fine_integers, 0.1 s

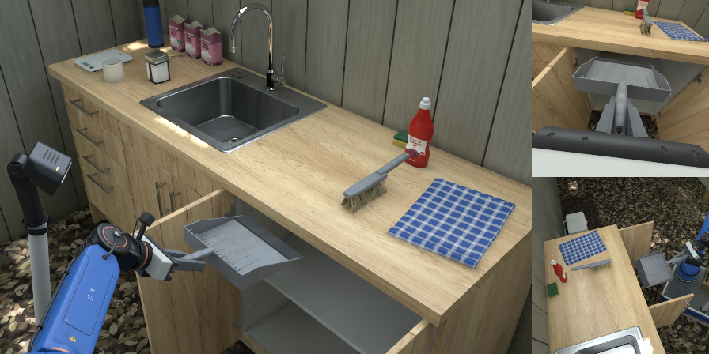R 413 278 912, 57 54 -61, 69 -73 0, 22. Camera 633 -709 1824, -4 83 -55, 100 4 -1
41299,27826,91225,-23799,-9406,-11655,2166

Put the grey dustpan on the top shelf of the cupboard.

42329,29174,85710,-23790,-9383,-11686,1149
